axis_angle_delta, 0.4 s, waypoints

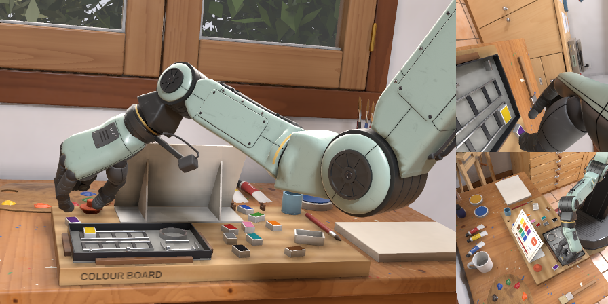R 756 161 82, 56 -14 -82, 18 98 -4, 15, tips 20 33 148, 21 81 150, 8 53 89, -14 48 79. Base. Camera -205 643 397, 76 -62 -20, -61 -79 9

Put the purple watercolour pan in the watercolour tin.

position: 1.0 0.3 0.0; rotation: 0.55 -0.53 0.64 3.4; gripper: 1.7; thumb: 0.0 -0.2 0.0; index: 0.0 0.1 0.0; middle: 0.0 0.0 0.0; ring: 0.0 0.0 0.1
base: 0.0 0.0 0.0
